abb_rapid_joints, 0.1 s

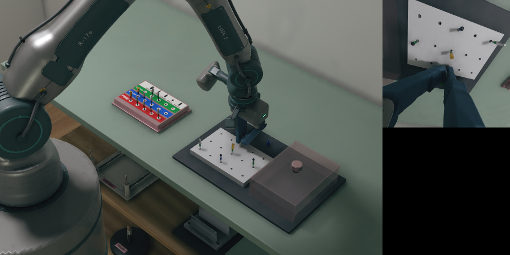R joints 25 41 112 21 20 -40, 533 -201 46, 18 6 -98, 8 99 7, 4. Torso joints 202. Camera -487 -834 1081, 60 47 -64, 62 -78 1
MoveAbsJ [25.1,41.3,111.6,21.0,20.3,-39.8], vmax, fine, tool0;
g_MoveTo 4.1;
Set_torso [202.4];

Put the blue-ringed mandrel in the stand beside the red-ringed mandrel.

MoveAbsJ [25.1,38.8,111.9,19.0,22.4,-37.5], vmax, fine, tool0;
g_MoveTo 0.0;
